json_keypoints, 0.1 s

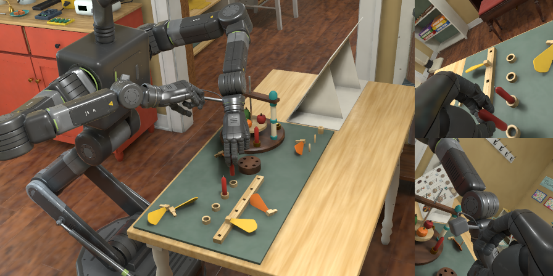R 399 -114 260, 24 46 -85, 55 66 51, 20, tips 15 29 125, 24 64 125, 6 64 125, -10 40 66, -22 39 59. L 506 -103 102, 4 -7 -100, -43 90 -8, 4, tips 15 -38 124, 24 -60 125, 6 -55 125, -10 -42 57, -22 -42 51. Base. Camera 1084 -1247 955, -42 74 -52, 89 45 -8
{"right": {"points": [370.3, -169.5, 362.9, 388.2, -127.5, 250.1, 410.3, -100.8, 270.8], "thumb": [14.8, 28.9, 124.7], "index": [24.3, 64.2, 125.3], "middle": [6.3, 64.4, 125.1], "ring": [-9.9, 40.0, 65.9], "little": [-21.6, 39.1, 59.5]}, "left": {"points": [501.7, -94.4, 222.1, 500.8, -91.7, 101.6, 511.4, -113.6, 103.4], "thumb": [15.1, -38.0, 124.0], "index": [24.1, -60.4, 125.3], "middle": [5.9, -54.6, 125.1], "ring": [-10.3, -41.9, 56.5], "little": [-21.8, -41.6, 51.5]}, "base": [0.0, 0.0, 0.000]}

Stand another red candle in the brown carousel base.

{"right": {"points": [370.2, -169.5, 363.0, 388.2, -127.4, 250.3, 410.2, -100.9, 270.9], "thumb": [15.0, 29.6, 124.7], "middle": [6.3, 64.9, 125.2], "ring": [-10.0, 40.0, 66.1], "little": [-21.4, 39.1, 59.5]}, "left": {"points": [501.5, -92.3, 222.9, 501.8, -91.6, 102.5, 510.4, -109.6, 104.0], "thumb": [16.0, -47.7, 120.9], "index": [22.9, -54.5, 123.4], "middle": [6.4, -51.6, 123.7], "ring": [-10.2, -42.6, 55.8], "little": [-21.3, -41.1, 51.8]}}
